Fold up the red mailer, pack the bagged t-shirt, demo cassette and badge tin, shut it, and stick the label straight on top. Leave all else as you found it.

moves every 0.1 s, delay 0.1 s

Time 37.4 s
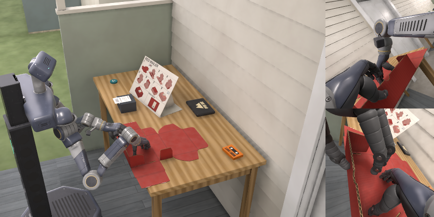C532 R467827650501600501542498591091t515494624i521599625m504600625r487599622l472598605e410824591 L446809656557581485422559521044t515484625i521426625m504425625r488425621l472423609e363831723

R499509500 L483496495
R499503500e498500497 L473486493t499491498
R499490500 L470469497t499494499
R499483500 L476465500t499497499
R498487500t500497500m500503499 L487480501t500504501
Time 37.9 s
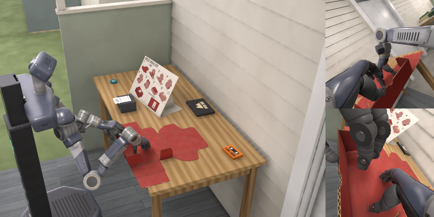C532 R468825649500600501541499591078t515503626i521599625m505593627r487599622l472598605e411823590 L437802654557581485422559521033t514473623i521426625m504425625r488425621l472423609e365830720

Rt500491499m499507499 L495494501t501507501
R498498501t500491498 Lt501507501
R499499501t500494499
Rm500501499
hold
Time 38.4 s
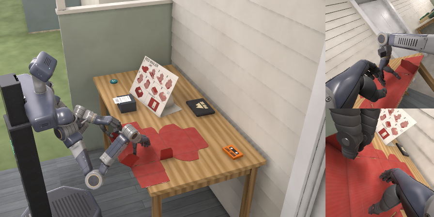C532 R467822650500600502541498591087t515496625i521599625m504598626r487599622l472598605e413821589 L434797654557581485422559520039t515479624i521426625m504425625r488425621l472423609e368828719

L498500501
Rm500501500
hold
hold
R507496503500505500500 L511501521495495501500
R514493507500510500500 L523502542490490501500
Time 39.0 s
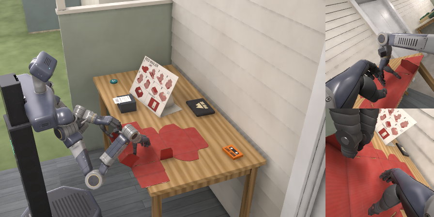C532 R467822650500600502541498591090t515494625i521599625m504599625r487599622l472598605e413821589 L434797654557581485422559520040t515480624i521426625m504425625r488425621l472423609e368828719

R513492511500512499500 L528504549488489501500
R507493512500514499500 L528506548489490501500
R499495511500515500500 L528508547490490501500e490504515
R493497511500516500500 L529508547491491501500
R489498510500516499500 L529510546491491501500
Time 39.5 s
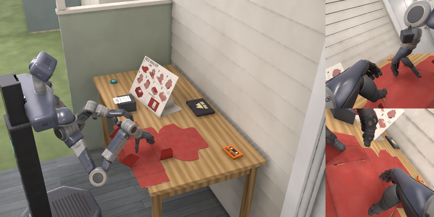C532 R473819655501600502562498579090t515494625i521599625m504599625r488599622l472598605e418819592 L450800678558579480419558493040t515480624i521426625m504425625r488425621l472423609e361832726

R487500508500515499500 L529511546491491500500
R485501505500514500500e496505503 L529512545491491500500
R484502502500515500500e495505502 L529512545490491501500
R485503497500516500500 L530513544490490501500
R488503494500515500500 L530514544490489501500
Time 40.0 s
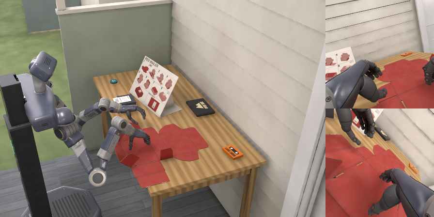C532 R466819658502600501582498557090t515494625i521599625m504599625r488599622l472598605e416823595 L467806703560577476420552470040t515480624i521426625m504425625r488425621l472423609e360832731

R492504488500514500500 L529515544488488501500
R496505485500513500500 L526514541487487501500
R499502490500508500500 L515508525492491500500
R499500497 L504502507
L499499500
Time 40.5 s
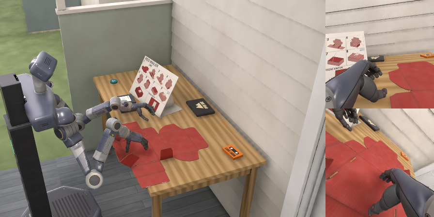C532 R463821653502600501594497535090t515494625i521599625m504599625r488599622l472598605e411827596 L482813725563573473428542444040t515480624i521426625m504425625r488425621l472423609e364829733

L498499499500500500500
hold
R499501500
R499506501
R499511502 L499499500
